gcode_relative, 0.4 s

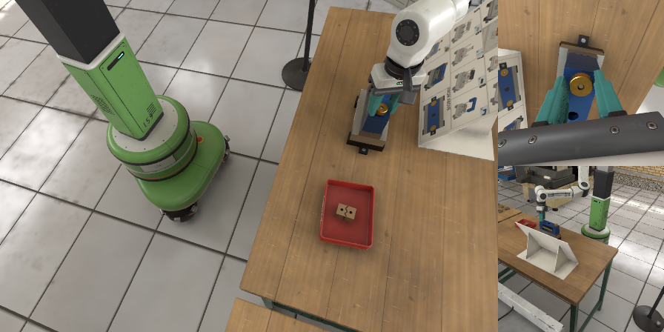R 855 39 982, 0 0 -100, -87 -49 0, 36. Base. Camera 811 -501 1561, -28 40 -87, 90 43 -8

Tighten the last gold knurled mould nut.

G91 G1 X-0.8 Y-0.3 Z0.1 A0.1 B0.0 C0.6 S0.0
